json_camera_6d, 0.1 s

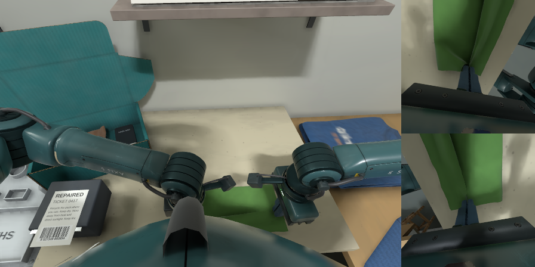R 193 190 480, 1 66 75, -9 -75 66, 2. L -27 206 464, -1 67 74, 10 74 -66, 2. Base. Head -3 48. Camera 499, 0 -67 -74
{"right": {"position": [0.193, 0.190, 0.480], "rotation": [-0.996, 0.071, -0.050, -0.087, -0.746, 0.660], "gripper": 0.002}, "left": {"position": [-0.027, 0.206, 0.464], "rotation": [0.995, -0.073, 0.073, 0.103, 0.740, -0.664], "gripper": 0.002}, "base": [0.000, 0.000, 0.000], "head": [-0.053, 0.838]}

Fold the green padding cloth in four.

{"right": {"position": [0.193, 0.191, 0.482], "rotation": [-0.996, 0.071, -0.050, -0.087, -0.746, 0.660], "gripper": 0.002}, "left": {"position": [-0.027, 0.207, 0.465], "rotation": [0.995, -0.072, 0.073, 0.103, 0.740, -0.664], "gripper": 0.001}, "base": [0.000, 0.000, 0.000], "head": [-0.053, 0.837]}
